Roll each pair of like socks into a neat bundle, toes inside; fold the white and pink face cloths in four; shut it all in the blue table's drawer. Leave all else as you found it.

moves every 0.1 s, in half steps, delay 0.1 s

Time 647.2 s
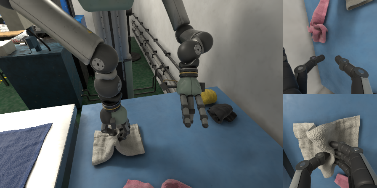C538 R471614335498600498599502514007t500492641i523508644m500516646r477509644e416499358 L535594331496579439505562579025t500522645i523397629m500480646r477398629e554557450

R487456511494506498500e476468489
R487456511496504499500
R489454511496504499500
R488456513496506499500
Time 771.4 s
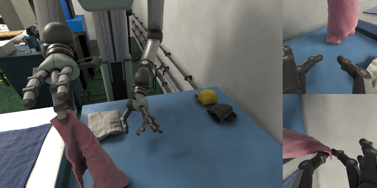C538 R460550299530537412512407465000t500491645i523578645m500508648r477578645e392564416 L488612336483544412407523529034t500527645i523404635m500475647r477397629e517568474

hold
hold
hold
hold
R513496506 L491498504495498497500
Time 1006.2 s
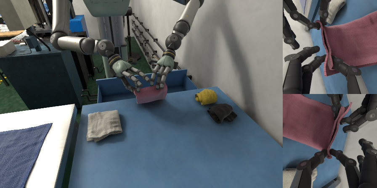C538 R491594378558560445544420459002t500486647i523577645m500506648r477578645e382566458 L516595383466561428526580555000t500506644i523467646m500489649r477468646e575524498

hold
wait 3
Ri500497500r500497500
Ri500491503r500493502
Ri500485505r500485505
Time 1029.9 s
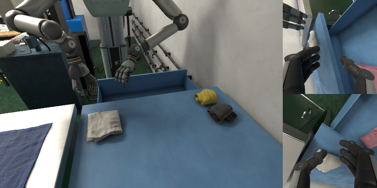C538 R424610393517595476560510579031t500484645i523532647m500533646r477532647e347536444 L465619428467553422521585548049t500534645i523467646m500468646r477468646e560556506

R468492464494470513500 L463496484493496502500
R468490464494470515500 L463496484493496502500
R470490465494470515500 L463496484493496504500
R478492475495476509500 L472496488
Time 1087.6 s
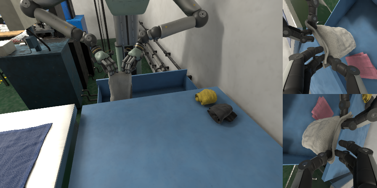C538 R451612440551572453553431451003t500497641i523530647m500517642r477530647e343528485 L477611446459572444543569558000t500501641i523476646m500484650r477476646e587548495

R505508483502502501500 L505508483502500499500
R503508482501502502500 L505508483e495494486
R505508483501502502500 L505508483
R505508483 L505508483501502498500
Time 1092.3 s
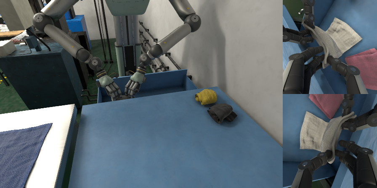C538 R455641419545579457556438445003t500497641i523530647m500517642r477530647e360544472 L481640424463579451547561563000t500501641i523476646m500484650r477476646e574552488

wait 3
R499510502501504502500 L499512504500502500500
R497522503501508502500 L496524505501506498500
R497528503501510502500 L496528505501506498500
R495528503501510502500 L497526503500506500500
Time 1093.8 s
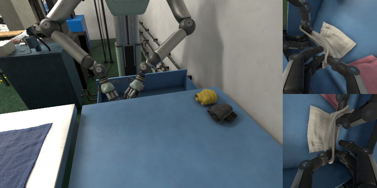C538 R452657421534582454549443434003t500497641i523530647m500517642r477530647e366553474 L477656427459580457556560558000t500501641i523476646m500484650r477476646e566558488

R495524509501508502500 L494526515e483506495
R495526511501508502500 L496526513501504498500
R494526513 L496526515501504498500
R494524513502504501500 L496524513500504500500
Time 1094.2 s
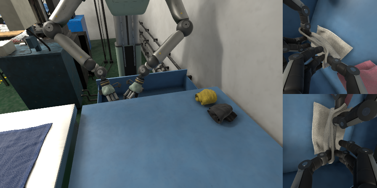C538 R450663422531583454547445431003t500497641i523530647m500517642r477530647e368556475 L476662430459581459558558557000t500501641i523476646m500484650r477476646e563560488

R495524511502506501500 L494524515501504498500
R497524512502506501500 L496524515
R498514508 L497514510502502501500
hold
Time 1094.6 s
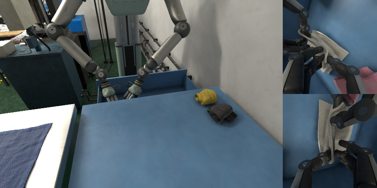C538 R449668425529584454544446429003t500497641i523530647m500517642r477530647e370558476 L474667432458582461560557556000t500501641i523476646m500484650r477476646e560562489

R499498502 L502498501500500500500
hold
hold
R502486494498498499500 L504484495500498500500
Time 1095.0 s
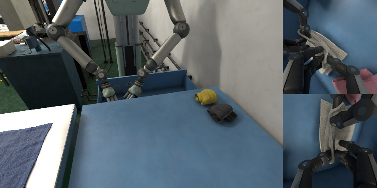C538 R449668425529584454544446429003t500497641i523530647m500517642r477530647e370558476 L474668432458582461560557556000t500501641i523476646m500484650r477476646e560562489

R505472489496494499500 L506472485500496500500
R506466487496492499500e492480485 L507466481500494500500
R505468489498492499500 L507468483500494500500
R505470489498494499500 L507470483500494500500
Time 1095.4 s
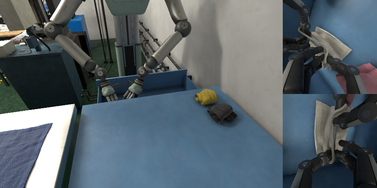C538 R450662422532583454547444432003t500497641i523530647m500517642r477530647e368555474 L475662429459582460558557558000t500501641i523476646m500484650r477476646e562560488

R505468489499494498500 L507468483500494500500
R504466493499492498500 L507464490498494499500
R503464497496492499500 L505464495e517484492
R504464499496492499500 L504464499498496501500e517484492
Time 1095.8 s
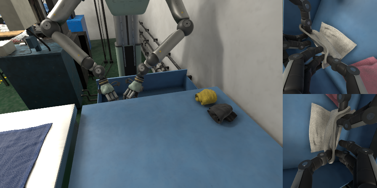C538 R451655420535582454550442436003t500497641i523530647m500517642r477530647e365551473 L477655426461582457555558560000t500501641i523476646m500484650r477476646e565557487

R504462499499492498500 L506462500498494501500
R504462499499492498500 L506462502499494502500
R504462499498492499500 L504464501498494501500
R502462501498492499500 L505464504497494503500
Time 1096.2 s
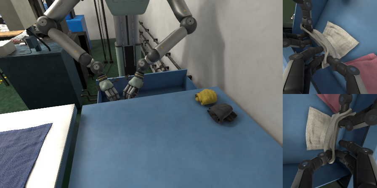C538 R452648419539581455553441439003t500497641i523530647m500517643r477530647e362547473 L477647425462581454552559561000t500500641i523476646m500484650r477476646e569555487

R503464505497492497500 L504464507
R501466513 L503466511498498501500
R500466516499496498500 L500466516498498501500
R497466518e483480502 L499468520498498501500e516490502
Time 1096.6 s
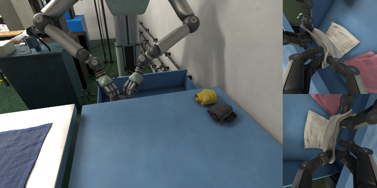C538 R452640421542579456555439443003t500497641i523530647m500517643r477530647e358543474 L478639428462579452550561562000t500500641i523476646m500484650r477476646e574553488

R499468518497498497500e485480502 L501468519498498501500e516490502
R499468518497496497500 L501468519497496503500e515492504
R500466521496496499500 L499468520
R499466520496496499500 L500468521498498501500
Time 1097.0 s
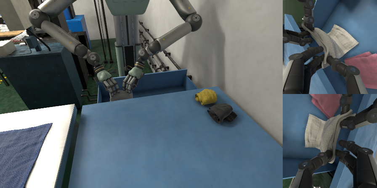C538 R451634425544578455555437445003t500497641i523530647m500517643r477530647e354539475 L477633431461578450547563562000t500500641i523476646m500484650r477476646e577552489

R499468520 L501466519498498501500
R499468520499498498500 L500468521498498501500
R500468521 L500470521498500501500
R500468521499500498500 L498470522498500501500
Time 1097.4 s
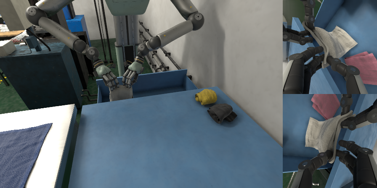C538 R451627429546576455555436447003t500497641i523530647m500517643r477530647e350536478 L477626435461576448546565561000t500500641i523476646m500484650r477476646e580550491

R500470521 L500472521498500501500
R498482514498500499500 L500482515
L500492506
hold
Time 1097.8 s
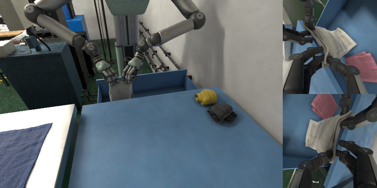C538 R451623432547576454554435447003t500497641i523530647m500517643r477530647e348534479 L477622438461576448546565560000t500500641i523476646m500484650r477476646e582550492

R502498501
hold
hold
hold
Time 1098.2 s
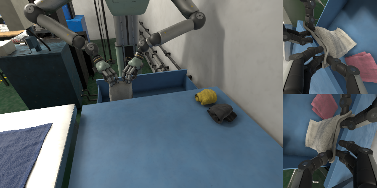C538 R451623432547576454554435447003t500497641i523530647m500517643r477530647e348534479 L477622438461576448546565560000t500500641i523476646m500484650r477476646e582550492

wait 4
R500490508498500499500 L502492507499500502500
R499482512499500498500 L501482511498500501500
R500478515499500498500 L501478513498500501500
R500478515497500497500 L501480513498500501500e508492500
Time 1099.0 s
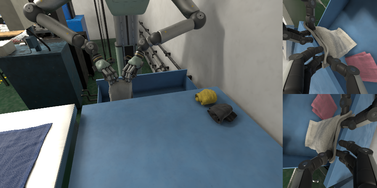C538 R451620433548575454553434448003t500497641i523530647m500517643r477530647e347532481 L477619439460575447545566559000t500500641i523476646m500484650r477476646e583549493

R501480513 L503480513497500503500e508490500
R500480515498500499500 L501480513
R501478513497500497500 L501480511498500501500
R500478515 L501478511498500501500
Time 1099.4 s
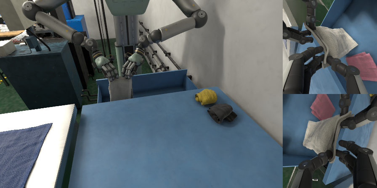C538 R451616436549573452552432449003t500497641i523530647m500517643r477530647e345530483 L477615442459573446544568558000t500500641i523476646m500484650r477476646e585548493

R498480516 L501480513498498501500
R500480515498500499500 L500480515498500501500
R500482516 L500482516498500501500
R499482518499500498500 L500482516
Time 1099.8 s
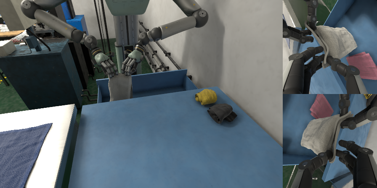C538 R450612439550572452552431450003t500497641i523530647m500517643r477530647e343528484 L476611444458572444543570557000t500500641i523476646m500484650r477476646e586547494

R497484518 L499484518
R497484518498500499500 L497484520
R497484520 L499484520
R497484520 L499484518498500501500
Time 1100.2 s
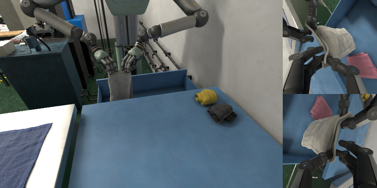C538 R450609442550571451551430450003t500497641i523530647m500517643r477530647e342526487 L476608448458572444543570557000t500500641i523476646m500484650r477476646e587548495

R497484518 L499484518
R499484518498500499500 L499486520
R499488520 L497490520e501496496
R496496522 L496496522
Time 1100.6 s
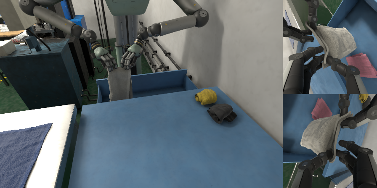C538 R449606446550571451551429451003t500497641i523530647m500517643r477530647e340525488 L475605451458571444543571557000t500500641i523476646m500484650r477476646e588547495

R496502522 L499502520
R497506518 L499506518
R499512510 L501512511
R501518502 L501518502
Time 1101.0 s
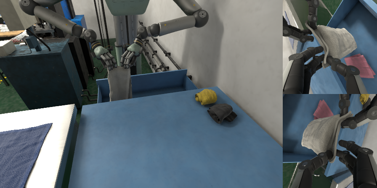C538 R448608449550571451551429451003t500497641i523530647m500517643r477530647e340525490 L474607455458571444543571556000t500500641i523476646m500484650r477476646e587548496

R504518495 L504520495
R503514490502500501500 L505516491
R504514487 L503514488502500499500
R504512485501500502500 L504514485
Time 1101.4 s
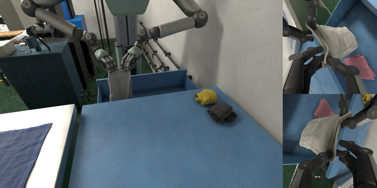C538 R449612447550571451551430450003t500497641i523530647m500517643r477530647e341528488 L475611452458571444543570557000t500500641i523476646m500484650r477476646e587549496

R504512485 L504512485502500499500
R504512485501500502500 L504512485
R504512487 L506512485502500499500
R504512485501500502500 L506512485
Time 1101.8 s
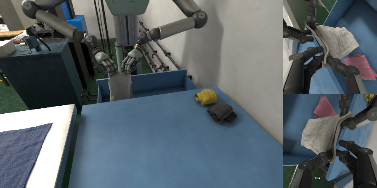C538 R450615443549573452552431449003t500497641i523530647m500517643r477530647e343530486 L476614448459573445544569558000t500500641i523476646m500484650r477476646e586549495

R504512487 L504512487
R504512487501500502500e509504484 L504514487502500499500
R506512487e512504480 L504512487
R504514485e510506486 L506512485501500498500
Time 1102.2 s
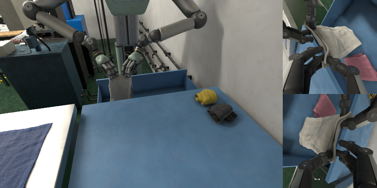C538 R450618439548574453553433449003t500497641i523530647m500517643r477530647e345531483 L476617445459574446544567559000t500500641i523476646m500484650r477476646e585550494

R504514487502498501500 L506514485501500498500
R504514487 L504514485
R504512485501500502500 L504512487502500499500
R504512487 L504512487e493496488
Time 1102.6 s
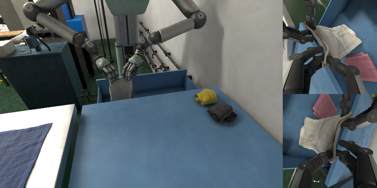C538 R451621436548575454554434448003t500497641i523530647m500517643r477530647e347533481 L477620441460575447545566560000t500500641i523476646m500484650r477476646e584550493

R504512487501500502500 L504514487
R504514487 L506514487
R504514487 L506514487502500499500
R503514488501500502500 L506514487
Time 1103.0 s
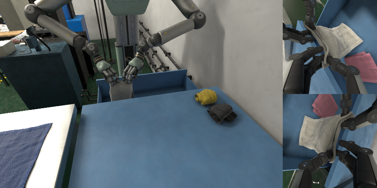C538 R452624432547576454554435447003t500497641i523530647m500517643r477530647e349535479 L478624438460576448546565560000t500500641i523476646m500484650r477476646e582550492

R504514487 L504514487
R504514487 L504516487501500498500
R503514488 L503516488
R503514488501500502500 L505514489
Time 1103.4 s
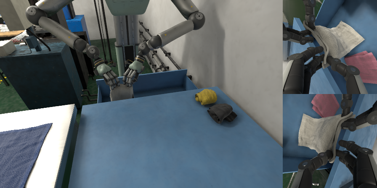C538 R452628429546576455555435447003t500497641i523530647m500517643r477530647e351537477 L478627434461576449546564561000t500500641i523476646m500484650r477476646e581550491

R504516487 L505514489502500499500
R504514487 L506514487
R505514489502500501500 L504514487
R503514488 L504516487
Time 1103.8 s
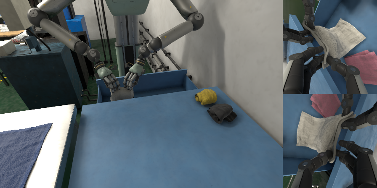C538 R453632426546577456556437446003t500497641i523530647m500517643r477530647e354539476 L479631431462577450547563562000t500500641i523476646m500484650r477476646e579551490

R503516488 L503516488502498499500
R503518490501500502500 L505516491
R503518490 L505518491e490500491
R503516490 L503518490
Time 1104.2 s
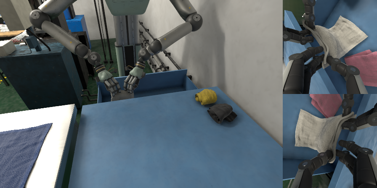C538 R453636423545578457556438445003t500497641i523530647m500517643r477530647e356541474 L480635428463578450547562563000t500500641i523476646m500484650r477476646e577552489

R502516492501500502500 L503516490501500498500
R502518492 L504518493
R503518490 L504518493502500499500
R504518493 L505518491
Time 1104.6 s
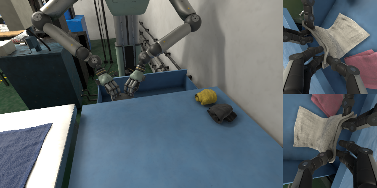C538 R454640421544579457557439445003t500497641i523530647m500517643r477530647e359543473 L480639426463579451548561563000t500500641i523476646m500484650r477476646e575553488

R502516492501500502500 L503516490
R502516492 L502516492501500498500
R502508494 L503510497
hold
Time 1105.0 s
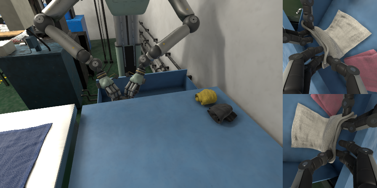C538 R454643419543580458557440444003t500497641i523530647m500517643r477530647e361545472 L480643424464580452548560564000t500500641i523476646m500484650r477476646e572554488

R499498502
hold
L502498501
hold
